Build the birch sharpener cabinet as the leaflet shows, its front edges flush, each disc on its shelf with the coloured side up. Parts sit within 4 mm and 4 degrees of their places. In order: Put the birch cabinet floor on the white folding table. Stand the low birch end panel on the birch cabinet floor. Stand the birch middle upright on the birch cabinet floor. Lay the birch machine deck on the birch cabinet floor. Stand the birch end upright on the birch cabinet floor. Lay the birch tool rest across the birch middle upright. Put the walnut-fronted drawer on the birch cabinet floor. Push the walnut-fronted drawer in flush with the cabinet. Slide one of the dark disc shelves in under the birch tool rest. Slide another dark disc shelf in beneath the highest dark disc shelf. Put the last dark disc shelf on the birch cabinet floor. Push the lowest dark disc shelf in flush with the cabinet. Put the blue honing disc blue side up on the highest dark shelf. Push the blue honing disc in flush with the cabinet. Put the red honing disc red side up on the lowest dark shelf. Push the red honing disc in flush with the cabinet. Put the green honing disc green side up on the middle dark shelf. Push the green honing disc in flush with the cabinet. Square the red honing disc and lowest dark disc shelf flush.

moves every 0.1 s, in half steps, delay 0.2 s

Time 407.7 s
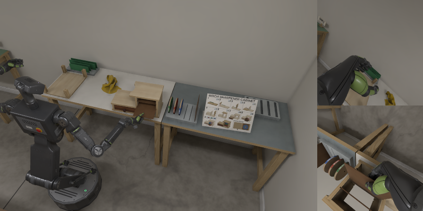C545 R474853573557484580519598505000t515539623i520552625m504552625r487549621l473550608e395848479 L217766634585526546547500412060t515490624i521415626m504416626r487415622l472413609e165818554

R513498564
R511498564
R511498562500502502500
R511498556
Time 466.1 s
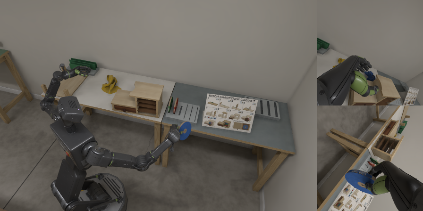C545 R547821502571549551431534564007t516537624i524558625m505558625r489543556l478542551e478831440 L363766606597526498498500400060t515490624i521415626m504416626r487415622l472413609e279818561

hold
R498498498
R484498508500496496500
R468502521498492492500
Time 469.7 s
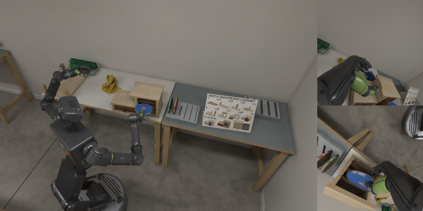C545 R473829557519511598496599489007t515536625i523558625m506558625r489543556l478542551e466843454 L363766606597526498498500400060t515490624i521415626m504416626r487415622l472413609e279817561

R509508552514500494500
R509506556508500498500
R511504558506500500500e501478538
R511504558e515464534
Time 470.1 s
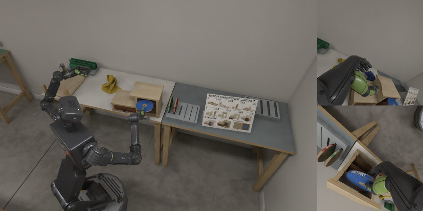C545 R475832568519499598502600500007t515536625i523558625m506558625r489543556l478542551e462845457 L363766606597526498498500400060t515490624i521415626m504416626r487415622l472413609e279818561

R509504554504498498500e517460532
R509506548504498498500e511466528
R507510532506500500500e504480516
R502510514508500500500e504492504
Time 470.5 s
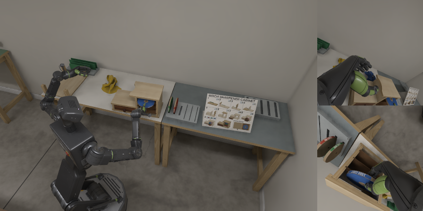C545 R477833581519496598503600503007t515536625i523558625m506558625r489543556l478542551e464839465 L363766606597526498498500400060t515490624i521415626m504416626r487415622l472413609e279818561

R500506502
hold
hold
hold
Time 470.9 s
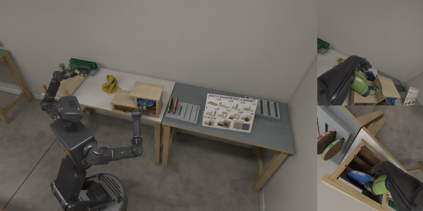C545 R478836586519492598503600507007t515536625i523558625m506558625r489543556l478542551e465836466 L363766606597526498498500400060t515490624i521415626m504416626r487415622l472413609e279818561

Rt501515495i499493497m500493497
Rt500505498i500498499m500498499
Rt500499500i500501500m500501500
Rt500497500i500503500m500503500
Rt500495500i500505500m500505500
Rt500494500i500506500m500506500r500498504l501498502
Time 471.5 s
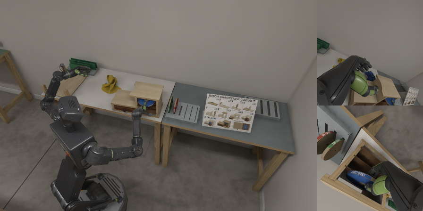C545 R478836586519492598503600507010t515534625i523559625m506559625r489543556l478542551e465836466 L363766606597526498498500400060t515490624i521415626m504416626r487415622l472413609e279818561

Rt500496499r500499504l500499503
Rt500499500i500501501m500501501r500498507l501498506
Rl500500504
Ri500499500m500499500r500500504
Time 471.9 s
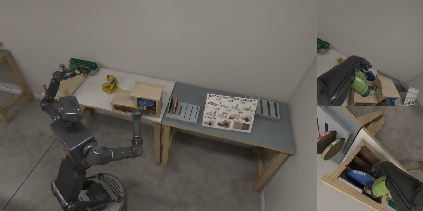C545 R478835586519492598503600507021t515529624i523565625m506565625r490541559l478540554e465836466 L363766606597526498498500400060t515490624i521415626m504416626r487415622l472413609e279818561

Rr500500502l500500502
Rr500500502
hold
R500498494r500500502l501500501
R498498476
R493498458
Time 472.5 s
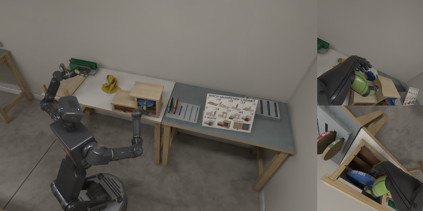C545 R478836586519492598503600507020t515529625i523564625m506564625r490540565l478540558e465836466 L363766606597526498498500400060t515490624i521415626m504416626r487415622l472413609e279818561

R491498446498500500500l500499501
R489498444
R493500464494500502500
R498504488490500504500
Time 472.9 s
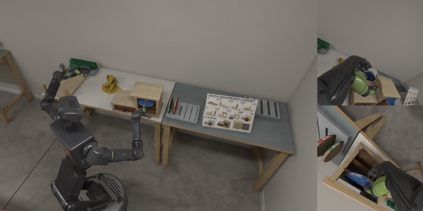C545 R477836579519493598503600506020t515529625i523564625m506564625r490540566l479539559e467839460 L363766606597526498498500400060t515490624i521415626m504416626r487415622l472413609e279818561

R498504500488500504500
R496506500488500504500
R498504498490500504500
R500504496492500502500
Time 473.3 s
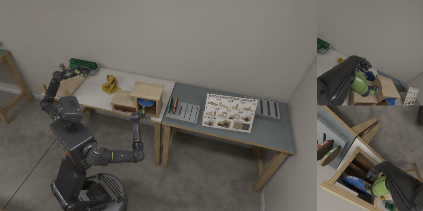C545 R476838575519501598500600499020t515529625i523564625m506564625r490540566l478539560e468838459 L363766606597526498498500400060t515490624i521415626m504416626r487415622l472413609e279818561

R500502496494500502500
hold
hold
R494498504
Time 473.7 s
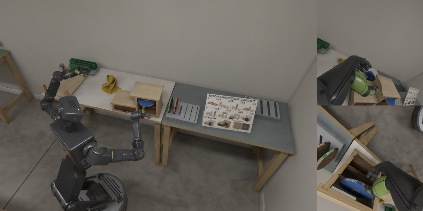C545 R476839575519507598499600493020t515529625i523564625m506564625r490540566l478539560e468837460 L363766606597526498498500400060t515490624i521415626m504416626r487415622l472413609e279818561

R488498512500502498500
R494498520
R503498528
R509498530
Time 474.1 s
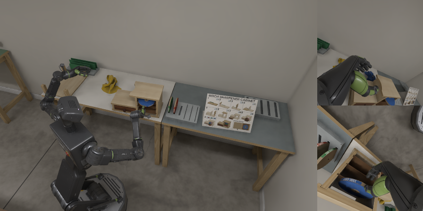C545 R474839576519507598499600493020t515529625i523564625m506564625r490540566l478539560e467837462 L363766606597526498498500400060t515490624i521415626m504416626r487415622l472413609e279818561

R509498530e501478526
R509498528500500502500t500500499e508468522
R506498524e508468520
R504498512t500501499e504480512
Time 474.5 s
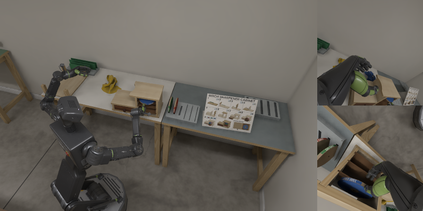C545 R476839583520507598499600493020t515529625i523564625m506564625r490540566l478539560e466833468 L363766606597526498498500400060t515490624i521415626m504416626r487415622l472413609e279818561

hold
hold
hold
R498498504
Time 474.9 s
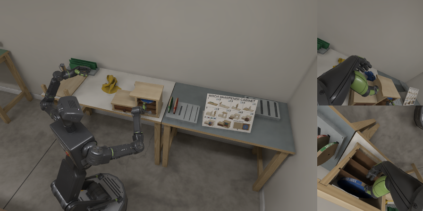C545 R477839587520507598498600493020t515529624i523564625m506564625r490540566l478539560e468829470 L363766606597526498498500400060t515490624i521415626m504416626r487415622l472413609e279818561

R498496512502498498500t500501500e500486512
R500496518e502478516
R504498520500500500500e498478518
R504498512t500501501
hold
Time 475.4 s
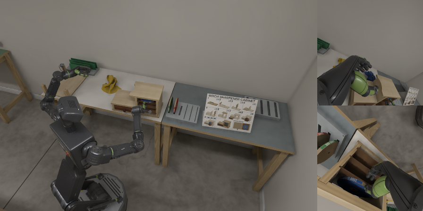C545 R477839589519506598500600494020t515529624i523564625m506564625r490540566l478539560e468827472 L363766606597526498498500400060t515490624i521415626m504416626r487415622l472413609e279818561

hold
hold
R495498474t500495500i500505500m500505500
R491498450
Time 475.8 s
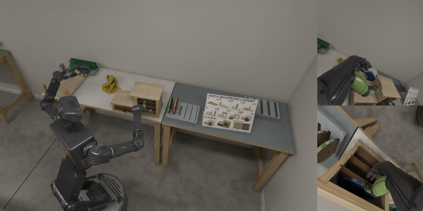C545 R477839591520507598499600493020t515530625i523564625m506564625r490540566l478539560e468825473 L363766606597526498498500400060t515490624i521415626m504416626r487415622l472413609e279818561

R491498426
R496500414500502504500
R518506412500510516500
R536508419501514526500
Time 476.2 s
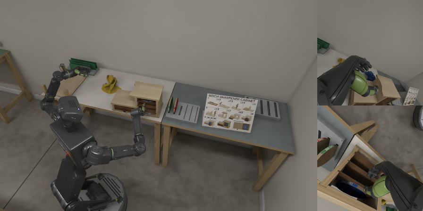C545 R476839580520507598499600493029t515525625i523569625m506569625r490540566l478539560e471828465 L363766606597526498498500400060t515490624i521415626m504416626r487415622l472413609e279818561

R539498435501516532500
R533482451503516534500
R525468465507514534500
R521456474509514534500
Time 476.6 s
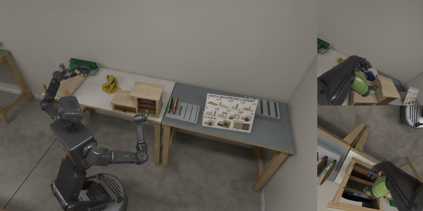C545 R483840564528512595478597495029t515525625i523569625m506569625r490540566l478539560e476831451 L363766606597526498498500400060t515490624i521415626m504416626r487415622l472413609e279818561

R520448476509516534500
R520444478507516532500
R522442476507518530500
R525442471507520530500
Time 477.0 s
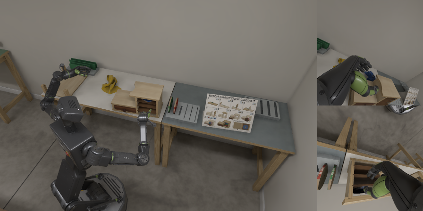C545 R488830558536515592453588504029t515525625i523569625m506569625r490540566l478539560e478830446 L363766606597526498498500400060t515490624i521415626m504416626r487415622l472413609e279818561

R527446465507522530500
R529448461507524528500
R531452455507524528500
R533456449505526526500
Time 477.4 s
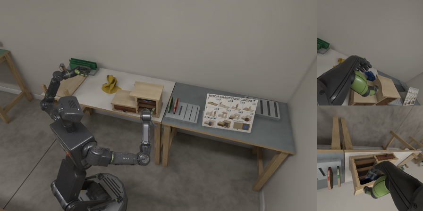C545 R494818552546520586436575517029t515525625i523569625m506569625r490540566l478539560e480827445 L363766606597526498498500400060t515490624i521415626m504416626r487415622l472413609e279818561

R533460445502528524500
R535462441502528524500
R535468437504528522500
R533472435504530520500
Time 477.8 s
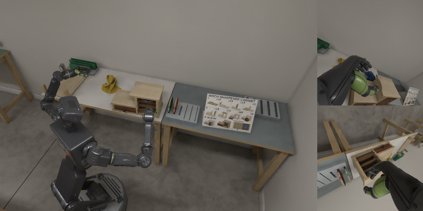C545 R502810541558528576428561533029t515525625i523569625m506569625r490540566l478539560e482824440 L363766606597526498498500400060t515490624i521415626m504416626r487415622l472413609e279818561

R533476433502532520500
R533478433502532520500
R529480431502530518500
R527482433502530516500
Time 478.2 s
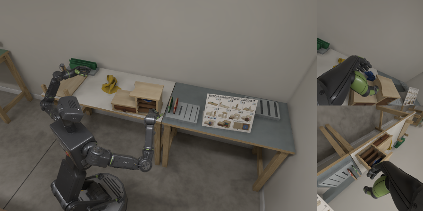C545 R509804526569537562429548551029t515525625i523569625m506569625r490540566l478539560e484821432 L363766606597526498498500400060t515490624i521415626m504416626r487415622l472413609e279818561

R521488448502524514500
R513492464502516510500
R506496480
R502498494500502500500
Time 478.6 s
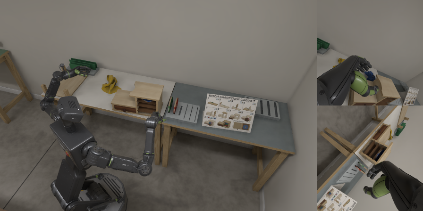C545 R515801513576544548435539565029t515525625i523569625m506569625r490540566l478539560e484819425 L363766605597526498498500400060t515490624i521415626m504416626r487415622l472413609e279818561

hold
R498496498
hold
B501496504
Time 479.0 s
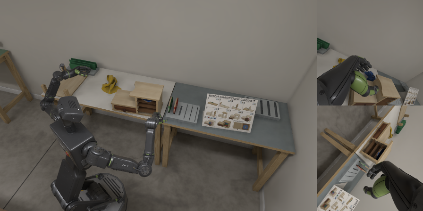C545 R516801512576545547436538567030t515525625i523569625m506569625r490540566l478539560e484819423 L363766606597526498498500400060t515490624i521415626m504416626r487415622l472413609e279818561

B502488511
B503480520
R508502492 B504472528
B505464535
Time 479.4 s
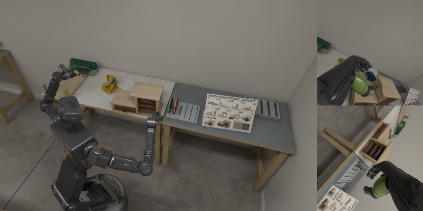C545 R516801514575545548435539565030t515525625i523569625m506569625r490540566l478539560e486819424 L362766605597525500500500400060t515490624i521415626m504416626r487415622l472413609e279818559

B507457542
B508452547
B509447553
B511443557
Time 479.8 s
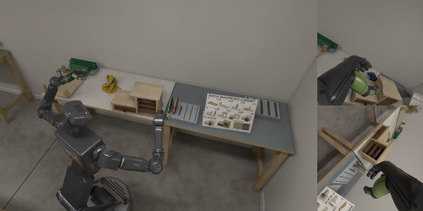C545 R524801521569545557428538558030t515525625i523569625m506569625r490540566l478539560e502819427 L360766592596526511512500401060t515490624i521415626m504416626r487415622l472413609e282817541

B512439561
B512437562
B512436564
B512436565
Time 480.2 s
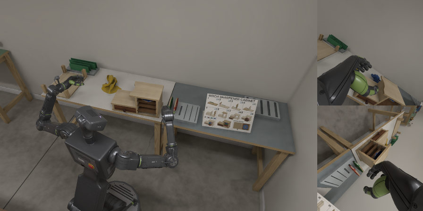C545 R532801534558545568419539544030t515525625i523569625m506569625r490540566l478539560e527819438 L358766576592526528529500404060t515490624i521415626m504416626r487415622l472413609e291817511

B512436565
B512437562
B511441558
B510445555
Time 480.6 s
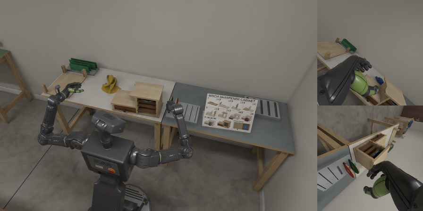C545 R540801552541545579411538525030t515525625i523569625m506569625r490540566l478539560e559819460 L361766554584526548550500413060t515490624i521415626m504416626r487415622l472413609e312818473

B509450551
B508454545
B506461539
B505468531
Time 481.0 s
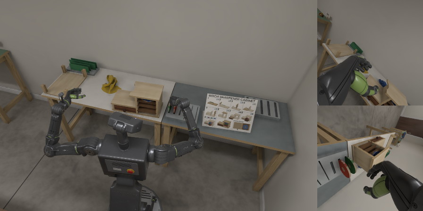C545 R543801567528545585408538510030t515525625i523569625m506569625r490540566l478539560e576819478 L366766540575526561563500422060t515490624i521415626m504416626r487415622l472413609e330818452

B504476524
B502484516
B501492508
hold
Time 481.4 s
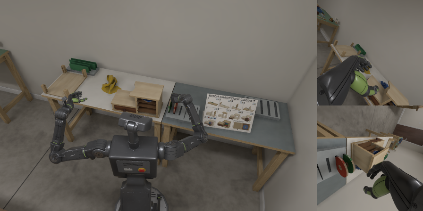C545 R544802573522545587408538504030t515525625i523569625m506569625r490540566l478539560e582819487 L370766534570526566568500427060t515490624i521415626m504416626r487415622l472413609e339818444

hold
hold
hold
hold
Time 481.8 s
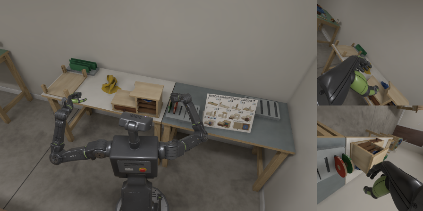C545 R543801574521545587408539503030t515525625i523569625m506569625r490540566l478539560e583819488 L369766533570526567569500427060t515490624i521415626m504416626r487415622l472413609e340818443

hold
hold
hold
R500500498
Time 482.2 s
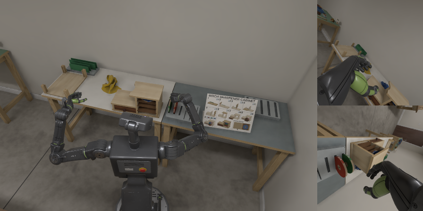C545 R544801574521545587408538503030t515525625i523569625m506569625r490540566l478539560e583819488 L369766533570526566569500427060t515490624i521415626m504416626r487415622l472413609e340818443

R498514500500504504500
R496532502500508510500
R496554514496512516500
R499568526492514520500
R499572530488516524500
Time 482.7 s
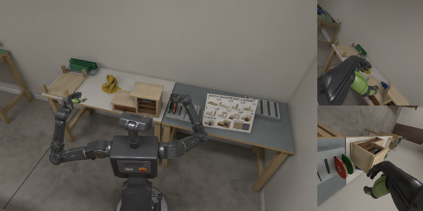C545 R543805574523546586407535506030t515525625i523569625m506569625r490540566l478539560e583822487 L369766533570526566569500427060t515490624i521415626m504416626r487415622l472413609e340818443

R501570528487516526500
R501570526489516526500
R501568526489518526500
R501570528488516524500
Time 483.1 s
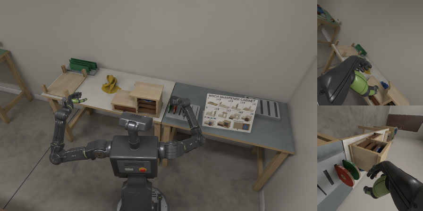C545 R542821581523557579403519515030t515525625i523569625m506569625r490540566l478539560e579830486 L369766534570526566569500427060t515490624i521415626m504416626r487415622l472413609e340818443

R501570528490514522500
R500558522492510516500
R500540514496506508500
R500518506498504504500
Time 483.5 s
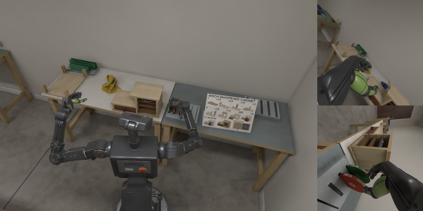C545 R542838587521568571403503526030t515525625i523569625m506569625r490540566l478539560e574837485 L369766533570526567569500427060t515490624i521415626m504416626r487415622l472413609e340818443

R502504500
R502496498502500500500
hold
R504500500
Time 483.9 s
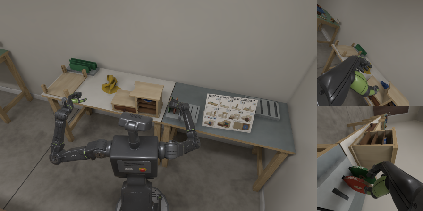C545 R542843589520570568404500529030t515525625i523569625m506569625r490540566l478539560e572839485 L369766533570526566569500427060t515490624i521415626m504416626r487415622l472413609e340818443

R506508510500498498500
R506516522498498496500
R509522528
R511528528
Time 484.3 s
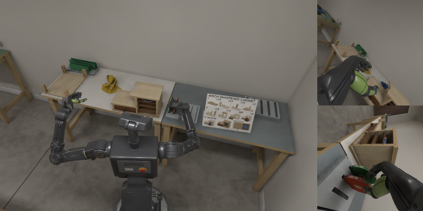C545 R542845591521570569404501528030t515525625i523569625m506569625r490540566l478539560e571838487 L369766533570526567569500427060t515490624i521415626m504416626r487415622l472413609e340818443

R510526524
R508520520
R504510510
Rm500501500
